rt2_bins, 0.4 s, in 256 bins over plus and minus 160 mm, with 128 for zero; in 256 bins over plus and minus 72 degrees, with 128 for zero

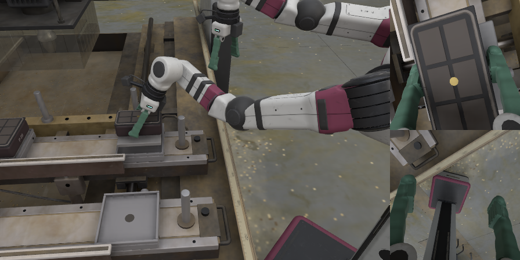R 524 64 406, 0 0 -100, 0 -100 0, 100. L 648 338 254, 35 36 -87, 70 -71 -1, 84. Camera 37 764 840, 50 -58 -65, -75 -66 0

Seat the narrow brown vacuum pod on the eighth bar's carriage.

0 128 128 128 128 128 128 0 128 128 121 128 128 128 66
